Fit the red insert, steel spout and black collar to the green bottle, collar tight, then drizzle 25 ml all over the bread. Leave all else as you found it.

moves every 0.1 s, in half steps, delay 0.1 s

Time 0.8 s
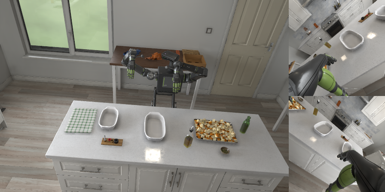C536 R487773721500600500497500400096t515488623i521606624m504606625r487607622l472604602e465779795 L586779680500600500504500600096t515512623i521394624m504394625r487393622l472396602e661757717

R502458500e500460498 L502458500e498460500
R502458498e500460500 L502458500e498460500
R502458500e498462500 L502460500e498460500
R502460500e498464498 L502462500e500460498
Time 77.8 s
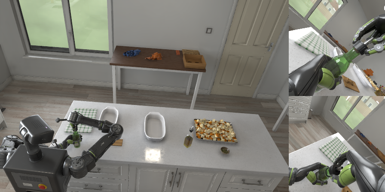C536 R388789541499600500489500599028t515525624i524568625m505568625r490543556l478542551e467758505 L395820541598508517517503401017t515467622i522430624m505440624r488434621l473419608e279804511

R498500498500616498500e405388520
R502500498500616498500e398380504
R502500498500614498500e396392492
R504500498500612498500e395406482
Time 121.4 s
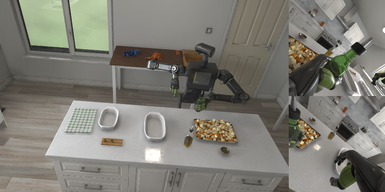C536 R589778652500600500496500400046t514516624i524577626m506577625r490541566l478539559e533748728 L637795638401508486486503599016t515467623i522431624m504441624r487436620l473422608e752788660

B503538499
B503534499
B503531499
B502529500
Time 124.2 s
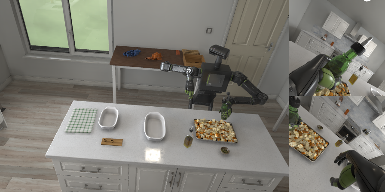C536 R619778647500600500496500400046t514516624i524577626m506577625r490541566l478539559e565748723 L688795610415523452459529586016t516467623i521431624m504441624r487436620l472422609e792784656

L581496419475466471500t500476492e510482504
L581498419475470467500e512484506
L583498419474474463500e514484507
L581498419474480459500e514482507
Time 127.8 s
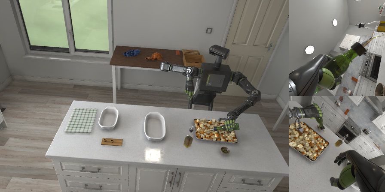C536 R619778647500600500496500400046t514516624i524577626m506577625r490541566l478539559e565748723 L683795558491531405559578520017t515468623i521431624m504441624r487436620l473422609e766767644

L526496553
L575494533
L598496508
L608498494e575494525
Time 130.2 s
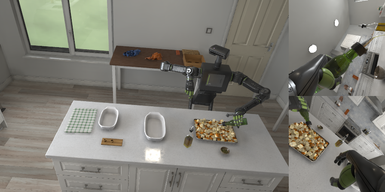C536 R619778647500600500496500400046t514516624i524577626m506577625r490541566l478539559e565748723 L705795572491531405559578520017t515468623i521431624m505441624r488436620l473421609e791767653

L404496510502500504500e425508467
L416496509507500524500e431522475
L433504515514500543500
L475502523518500553500
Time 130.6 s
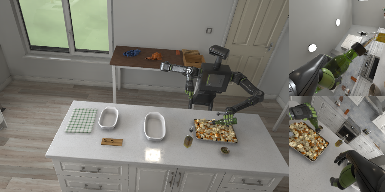C536 R619778647500600500496500400046t514516624i524577626m506577625r490541566l478539559e565749723 L685795574487533406550584523017t515468623i521431624m505441624r488436620l473421609e775769646

L509504532518500553500
L515502527516500555500
L501502518516500551500e492538504
L496500508511500532500e490518500
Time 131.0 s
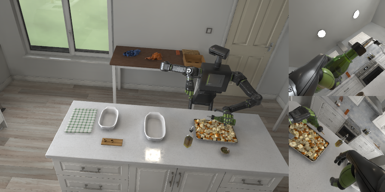C536 R619778647500600500496500400046t514516624i524577626m506577625r490541566l478539559e565748723 L684797580473537411514593535017t515468623i521431624m505441624r488436620l473421609e774780647

hold
L500496502
hold
hold
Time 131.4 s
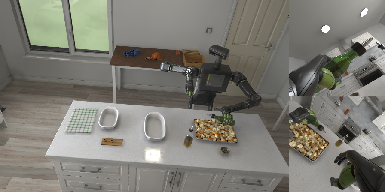C536 R619778647500600500496500400046t514516624i524577626m506577625r490541566l478539559e565748723 L683798580470538413505592538017t515468623i521431624m505441624r488436620l473421609e773782647

hold
hold
hold
hold
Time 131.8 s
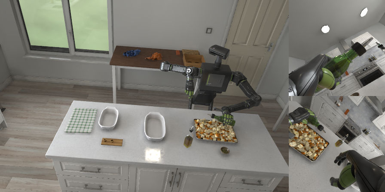C536 R619778647500600500496500400046t514516624i524577626m506577625r490541566l478539559e565748723 L683797580470538412506592538017t515468623i521431624m505441624r488436620l473421609e773782647

hold
hold
L508492504493500476500
L510490506484500453500
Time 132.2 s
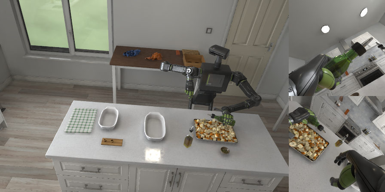C536 R619778647500600500496500400046t514516624i524577626m506577625r490541566l478539559e565748723 L683797580470538412507592537017t515468623i521431624m505441624r488436620l473421609e773782647

L503488516482500445500
L497490526482500443500e498456494
L523488521482502443500e518444501
L560488506484502449500
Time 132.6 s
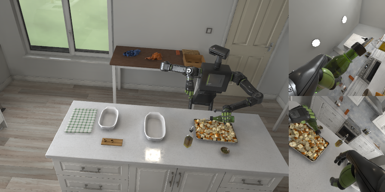C536 R619778647500600500496500400046t514516624i524577626m506577625r490541566l478539559e565748723 L684796583485534407545586524017t515468623i521431624m505441624r488436620l473421609e774774646

L592492496491500468500
L606494494
L610496494e582490545
L608496494e576490549
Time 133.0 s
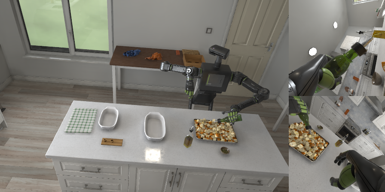C536 R619778647500600500496500400046t514516624i524577626m506577625r490541566l478539559e565748723 L704794582492529405561577518017t515468623i521431624m505441624r488436620l473421609e788767652

L604496496502500500500t502476492r500504499l500501500e572492553
L606498494e566496555
L604494494e558498556
L604498494e556500558
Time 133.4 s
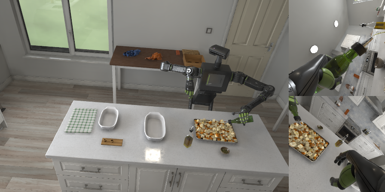C536 R619778647500600500496500400046t514516624i524577626m506577625r490541566l478539559e565748723 L726795580492530405562576519017t516468623i521431624m505441624r488436620l473421609e804765663

L606496494e548504556
L598496500500500502500e542500556
L569500531e540504558
L530494561e532504553
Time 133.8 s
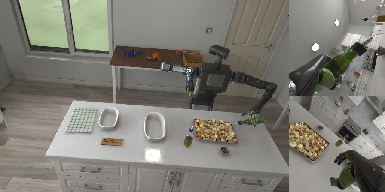C536 R619779647500600500496500400046t514516624i524577626m506577625r490541566l478539559e565748723 L748795579492530405562577519017t516468623i521431624m505441624r488436620l473421609e815765676

L470492553
L419496527
L392496508
L390498506e443500426
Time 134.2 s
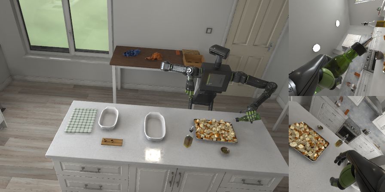C536 R619778647500600500496500400046t514516624i524577626m506577625r490541566l478539559e565748723 L739795588491530405561577518017t516468623i521431624m505441624r488436620l473421609e817766679

L396496510e441496430
L396496514e429500429
L400494514e429502435
L398496514e421506437
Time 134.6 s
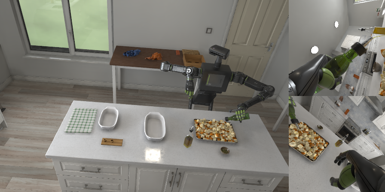C536 R619778647500600500496500400046t514516624i524577626m506577625r490541566l478539559e565748723 L716795589492530405561577519017t516468623i521431624m505441624r488436620l473421609e804766664

L400496510e418506443
L398498510e412508447
L402496510t500476491
L409496518
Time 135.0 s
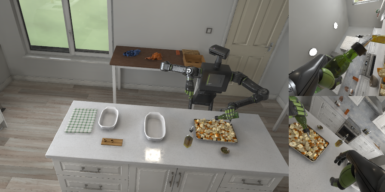C536 R619778647500600500496500400046t514516624i524577626m506577625r490541566l478539559e565748723 L694795591492530405561577519017t516468623i521431624m505441624r488436620l473421609e787767651

L442494544500500500500
L487494565
L544494546e535492513
L587496513
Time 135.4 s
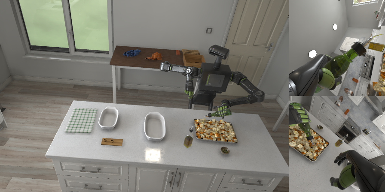C536 R618778647500600500496500400046t514516624i524577626m506577625r490541566l478539559e565748723 L685795601492530405561577519016t516467623i521430624m505441624r488436620l473421609e776770647

L604498496
L608496492
L604496492e588486558
L600496494e579484563
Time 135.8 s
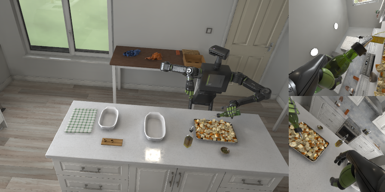C536 R619778647500600500496500400046t514516624i524577626m506577625r490541566l478539559e565749722 L707795599492530405561577519016t516467623i521431624m505441624r488436620l473421609e794768655

L600496496e575490569
L602500496e571496575
L602496496502500502500e569506581
L598496494502500506500e559514582
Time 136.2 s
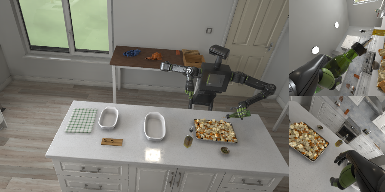C536 R619778647500600500496500400046t514516624i524577626m506577625r490541566l478539559e565748723 L728795597492530405562577518016t516467623i521431624m505441624r488436620l473421609e811765670

L590500492509500524500
L572504491516500543500
L541502486518498553500
L509504484518498555500
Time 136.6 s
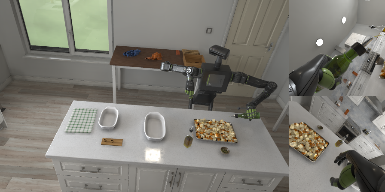C536 R619778647500600500496500400046t514516624i524577626m506577625r490541566l478539559e565749723 L745796595485534407544586525017t516467623i521431624m505441624r488436620l473421609e821768685

L486504489518500557500
L476504497518500551500
L482500503511498532500
L492496506504498512500
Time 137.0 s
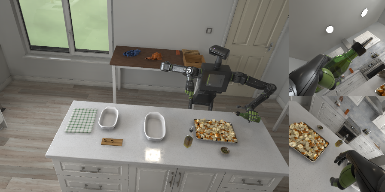C536 R619778647500600500496500400046t514516624i524577626m506577625r490541566l478539559e565749722 L742798593470538412509593537017t516467623i521431624m505441624r488436620l473421609e819771681

hold
hold
hold
hold
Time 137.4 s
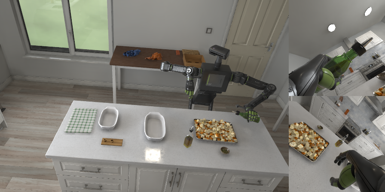C536 R619778647500600500496500400046t514516624i524577626m506577625r490541566l478539559e565749723 L741797593470538412507592537017t516467623i521431624m505441624r488436620l473421609e818772680

L498498500
hold
hold
hold
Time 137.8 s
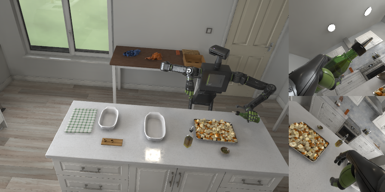C536 R619778647500600500496500400046t514516624i524577626m506577625r490541566l478539559e565749723 L741798593470538412507592537017t516467623i521431624m505441624r488436620l473421609e818772680

hold
L488494508502500510500
L475494517507500522500
L457494526511500532500e481506473
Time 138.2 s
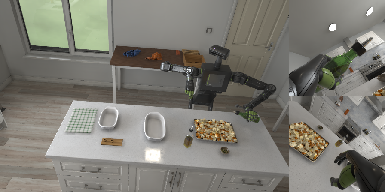C536 R619778647500600500496500400046t514516624i524577626m506577625r490541566l478539559e565749723 L740797594468537413502592538017t515467623i521431624m505441624r488436620l473421609e818772679

L445490530514500541500e472510463
L439490532516500547500e468516459
L437494535518502549500
L433490537520504549500
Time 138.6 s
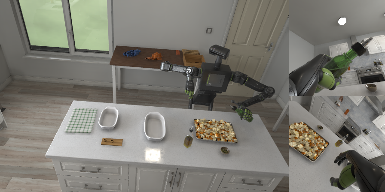C536 R619778647500600500496500400046t514516624i524577626m506577625r490541566l478539559e565748723 L728796600457535417474584548017t515467623i521431624m505441624r488436620l473421609e812775673

L430492539522506547500
L426492543522512545500
L422494543524516543500e453522464
L418494543526522539500e457516468
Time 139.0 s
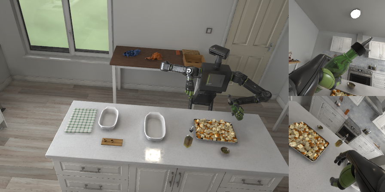C536 R619778647500600500496500400046t514516624i524577626m506577625r490541566l478539559e565748723 L711795609440529426452561563016t515467622i521431624m505441624r488436620l473421609e804781665

L414494545528528537500e461516474
L416496545527534531500e469512481
L416498545525538529500e471508483
L418498543525538527500e471506483
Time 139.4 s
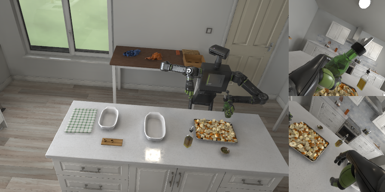C536 R619778647500600500496500400046t514516624i524577626m506577625r490541566l478539559e565748723 L692795619419524447456534583016t515467622i521431624m505441624r488436621l473421609e795785659

L418498541525538525500e471506483
L420498539523538523500
L429498535521534521500
L447500528517526515500
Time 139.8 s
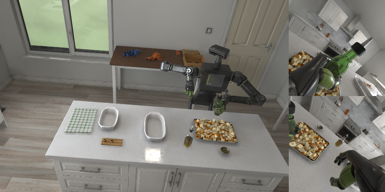C536 R619778647500600500496500400046t514516624i524577626m506577625r490541566l478539559e565748723 L673795628404514475476511597016t515467622i521431624m505441624r488436621l473421609e788787655

L469498519510518510500
L486498511
hold
hold
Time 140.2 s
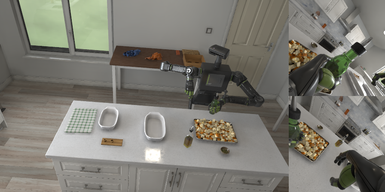C536 R619778647500600500496500400046t514516624i524577626m506577625r490541566l478539559e565748723 L666795632401508487487503599016t515467622i521431624m505441624r488436621l473421609e785790654

hold
hold
L502496502
hold
